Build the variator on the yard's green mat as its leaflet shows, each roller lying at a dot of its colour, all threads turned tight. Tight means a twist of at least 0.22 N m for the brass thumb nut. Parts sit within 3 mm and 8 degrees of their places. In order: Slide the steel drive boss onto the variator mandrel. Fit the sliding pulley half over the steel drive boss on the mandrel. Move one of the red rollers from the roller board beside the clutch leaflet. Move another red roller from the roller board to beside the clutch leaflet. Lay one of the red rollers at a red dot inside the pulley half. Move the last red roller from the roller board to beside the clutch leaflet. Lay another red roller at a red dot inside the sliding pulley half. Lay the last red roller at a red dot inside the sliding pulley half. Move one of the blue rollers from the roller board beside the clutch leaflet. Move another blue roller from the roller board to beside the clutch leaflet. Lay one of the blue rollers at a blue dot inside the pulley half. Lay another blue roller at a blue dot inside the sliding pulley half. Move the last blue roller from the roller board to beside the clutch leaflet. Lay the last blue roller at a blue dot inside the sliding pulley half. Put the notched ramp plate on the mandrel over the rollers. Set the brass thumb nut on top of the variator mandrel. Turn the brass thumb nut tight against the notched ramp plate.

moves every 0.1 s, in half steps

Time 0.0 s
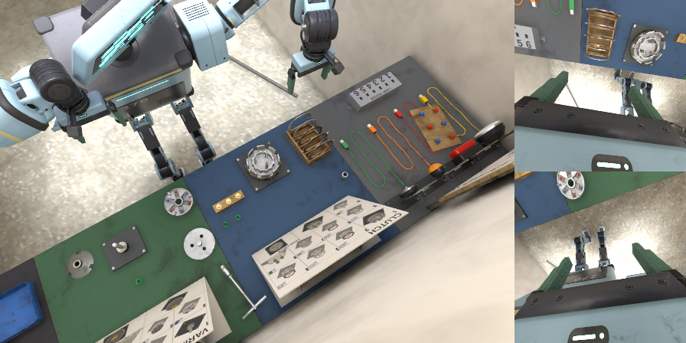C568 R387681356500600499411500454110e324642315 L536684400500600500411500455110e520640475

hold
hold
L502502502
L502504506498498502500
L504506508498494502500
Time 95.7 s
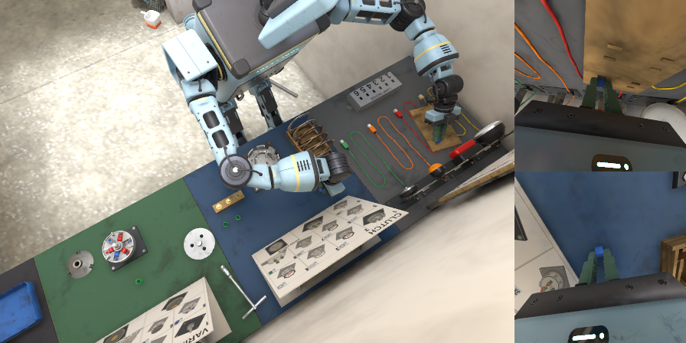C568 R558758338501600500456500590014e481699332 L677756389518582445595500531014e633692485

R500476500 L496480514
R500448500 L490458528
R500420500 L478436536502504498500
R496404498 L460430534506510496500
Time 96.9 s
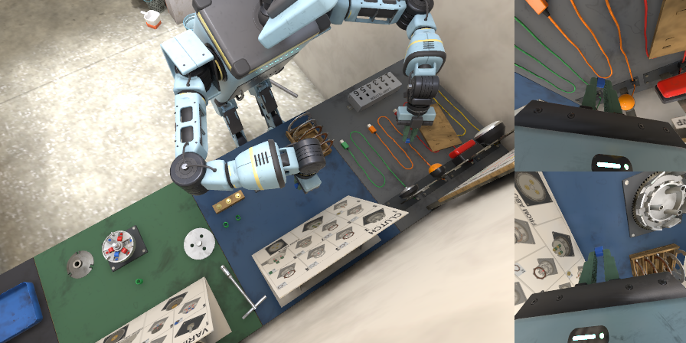C568 R527720329501600500455500589014e454679322 L635739378511592464597481482014e634684477

R396502470500498502500e398504500 L408500452520532492500
R398500470500498502500e396504508 L408498452518532494500
R398498470500498500500 L408496450518532496500
R396504470 L408502452518534496500
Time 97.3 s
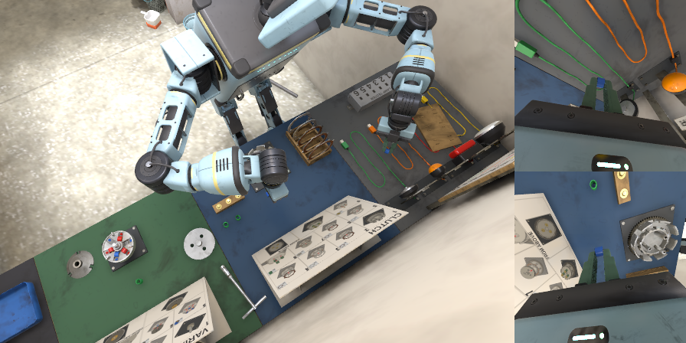C568 R504720322501600500453501588014e431680324 L615739367507597475588482456014e632683457

R396500470500498500500 L410500452516534496500
R396500470500496502500 L410500452516534496500
R396500470 L410500452516534498500
R398500470502498500500 L410498452516534500500
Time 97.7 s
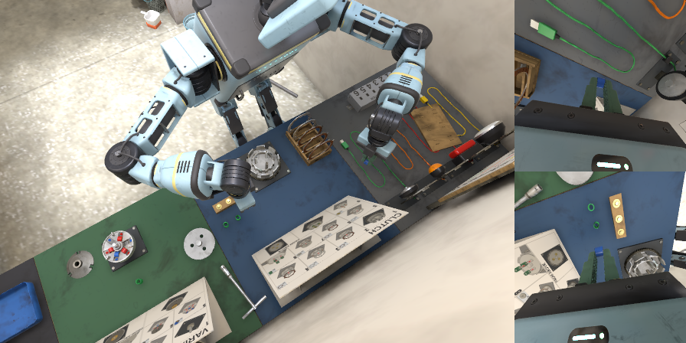C568 R481720316500600500451500587014e410680331 L594739356504599486573488432014e623682437

R398500472 L410498452516534500500
R396500472500498502500 L408500450514534500500
R396500472 L408504452512532500500
R396500470500498500500 L410512454512528502500
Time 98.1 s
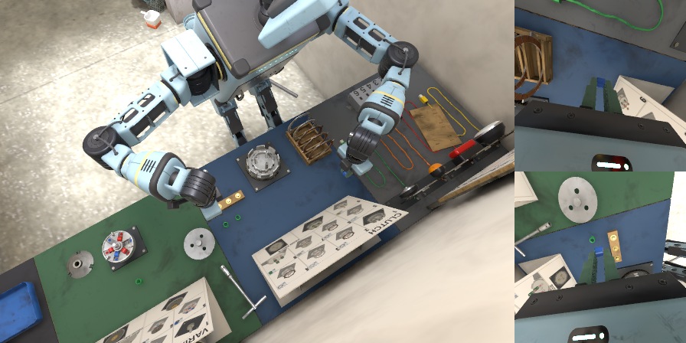C568 R458720309500600500450500587014e393680343 L574740345501600496553497415014e609682418

R396500470500498500500 L416526458510522502500
R396498470 L428540464506514502500
R398500472500498500500 L448540474
R398500472 L468530484498502500500
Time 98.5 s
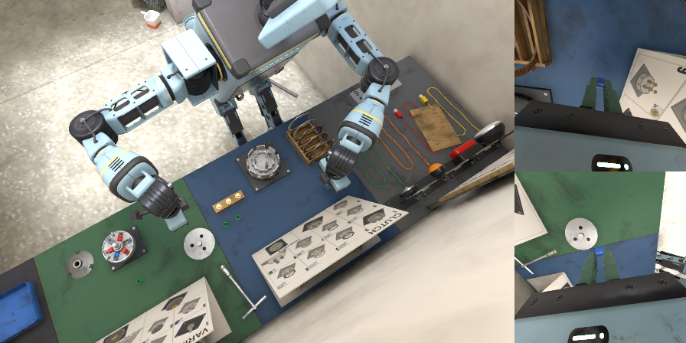C568 R435720303501600501449500586014e382678354 L560748338500600501545501411014e594686407

R396500472498498502500e472498536 L484516492
R396500472498498502500e478502534 Le496496496
R398500472500498500500
R396504472500498500500
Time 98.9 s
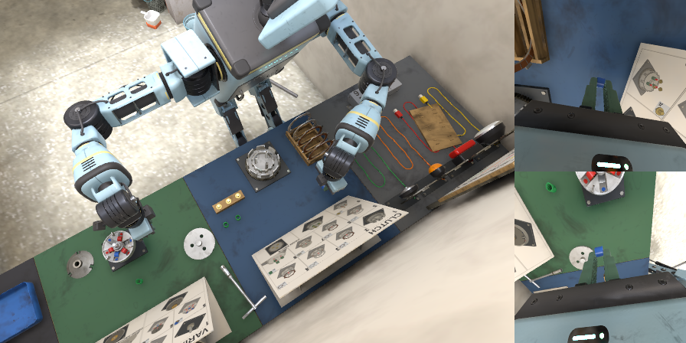C568 R415720297501600500447500585014e377678362 L559749337500600500545500411014e592686406

R400520472
R406532474 L500500502502500500500
R414548476500498502500
R428556480 L500500500
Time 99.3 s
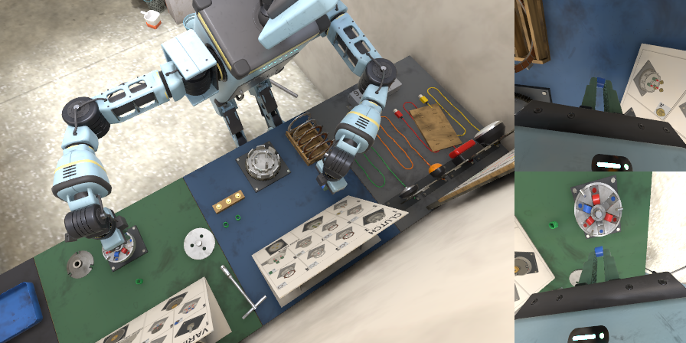C568 R392729290500600501446500584014e375677365 L559749338500600501545501411014e592686406

R450548486
R468532490
R486516496
hold
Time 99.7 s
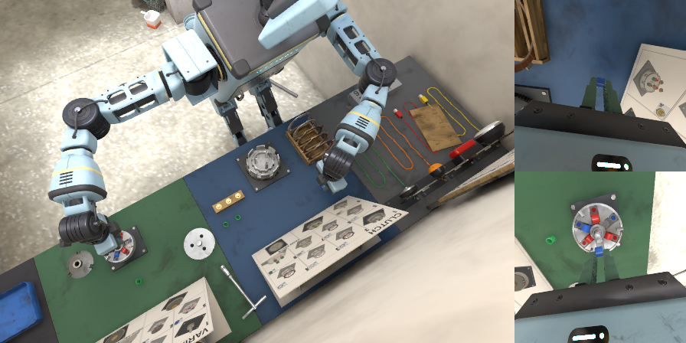C568 R386735289500600500446500584014e376677364 L559749338500600501545501411014e592687406

R500500500
hold
hold
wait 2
R502518500498504500500 L500516500
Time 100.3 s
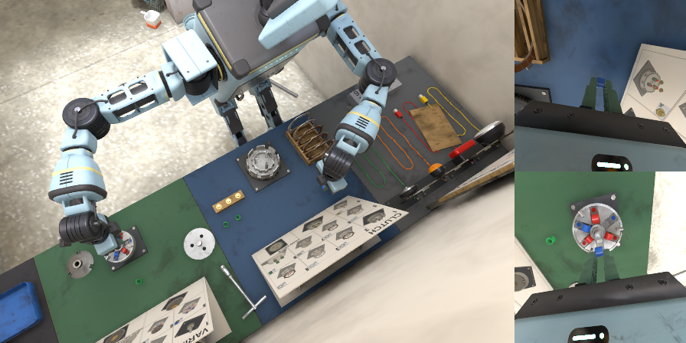C568 R386735288500600500447500585014e376677364 L559749338500600501545501411014e592687406

R504536502498508500500e498508500 L500532498498500500500
R502538502500508500500 L500538498
R502528500500506500500 L500532500
R502524500500504500500 L500526500
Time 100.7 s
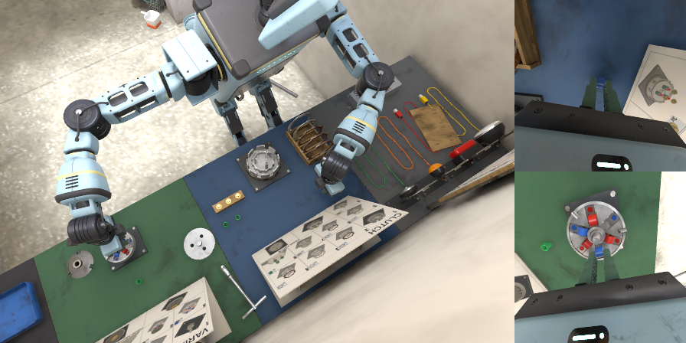C568 R387743289500600500451500587014e376678364 L559757337500600500545500411014e592691406

R500522500 L500516500
R500522500 L500508500
R500520500500500500510 L500502500500500500517
R500512500500500500503
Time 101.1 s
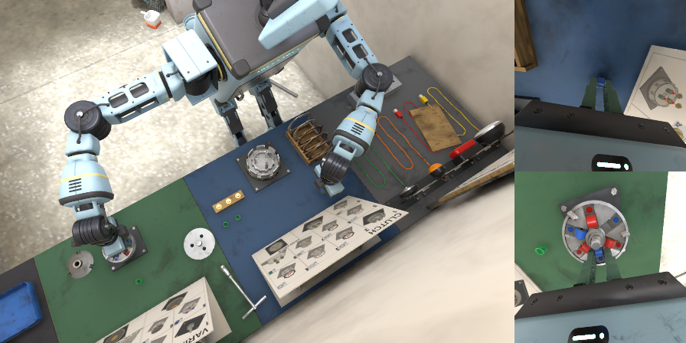C568 R387747289500600500452500588021e376678363 L559758337500600500545500411014e591692406

L500500500
hold
hold
hold
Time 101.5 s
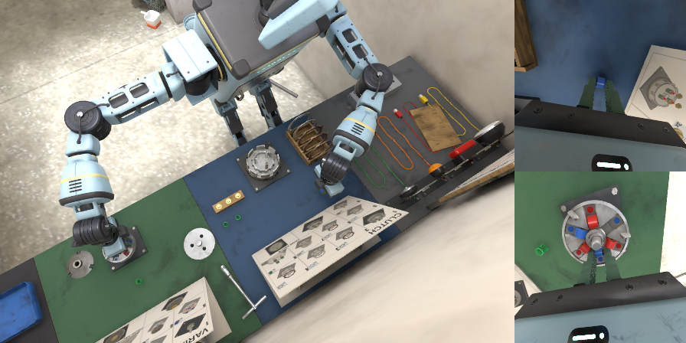C568 R387747289500600500452500588017e376678363 L559758337500600500545500411026e591692406

hold
hold
hold
hold
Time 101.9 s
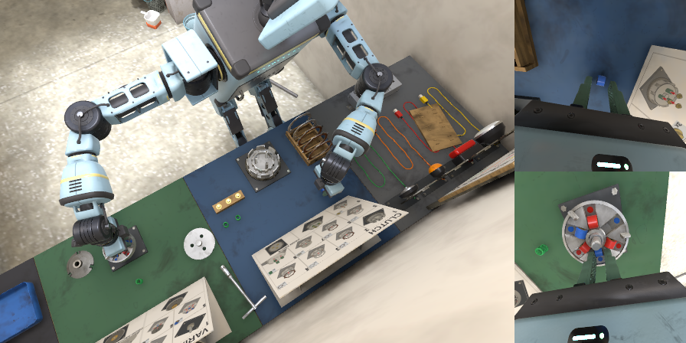C568 R387747289500600500452500588017e376678363 L559758337500600500545500411031e591692406

hold
R498476502 L500478500
R500450502 L500450500
R512428504 L502424502
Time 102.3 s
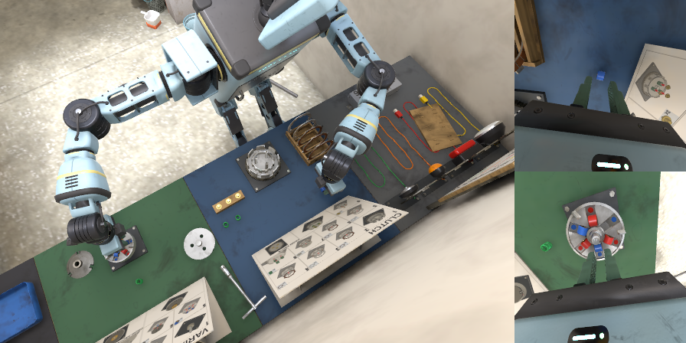C568 R387740289500600500452500588017e375678364 L559751337500600500545500411031e592689406

R530418506 L506410506
R550422512 L514406516
R570436518e500502500 L524410526
R588460524e504506492 L538420540500504500500
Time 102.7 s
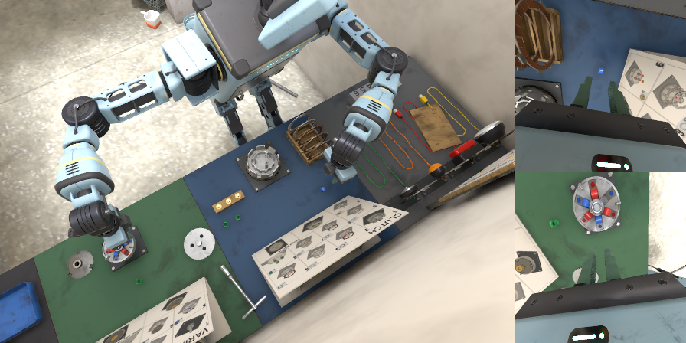C568 R400724292500600499452501588017e375677365 L563730342500600499545500411031e597678409

R598482526500500500503e506502490 L548436554500510500505
R604496526e510504482 L558458566500516500500
R602500526 L564480574502520500504
R602500528502502498500 L566492576502522500500
